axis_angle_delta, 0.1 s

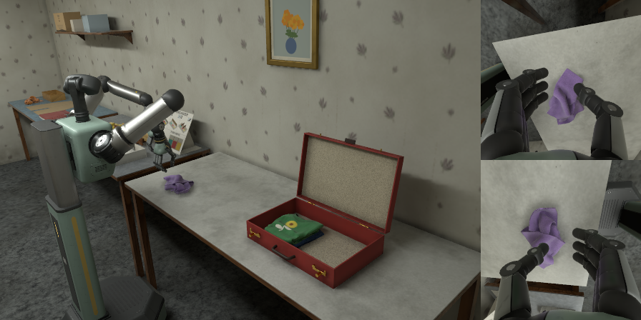R 404 -108 177, 12 1 -99, -99 -3 -12, 38, tips 0 -29 145, 23 27 147, 0 27 147, -23 27 147. L 506 177 182, 1 -1 -100, 97 -24 1, 41, tips 0 30 145, 23 -28 147, 0 -29 147, -23 -28 147. Base. Camera -512 -1877 949, 58 73 -36, 76 -64 -6

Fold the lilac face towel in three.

right position: -0.9 1.2 -1.5; rotation: 0.05 -0.93 0.36 4.2; gripper: 3.4; thumb: 0.0 0.1 0.0; index: 0.0 -0.1 0.0; middle: 0.0 -0.1 0.0; ring: 0.0 -0.1 0.0
left position: 0.2 -0.8 -1.4; rotation: 0.00 0.01 -1.00 8.5; gripper: 3.9; thumb: 0.0 -0.2 0.0; index: 0.0 0.2 0.0; middle: 0.0 0.0 0.0; ring: 0.0 0.1 0.0
base: 0.0 0.0 0.0
